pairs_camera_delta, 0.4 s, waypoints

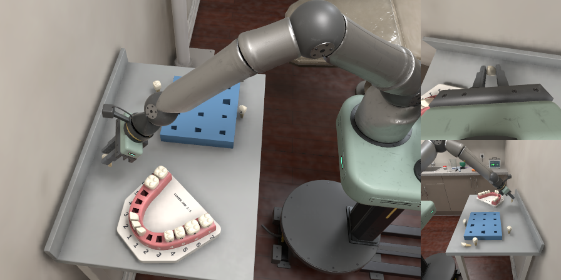R -262 39 961, -69 48 54, -13 -82 56, 22. Base. Camera 904, 0 -57 -82

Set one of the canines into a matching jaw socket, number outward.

position x=+93 y=+88 z=-104 rotation rx=-0.5 ry=-2.1 rz=-2.6 grip=-2 | base forward=+0 left=+0 turn_left=+0.0
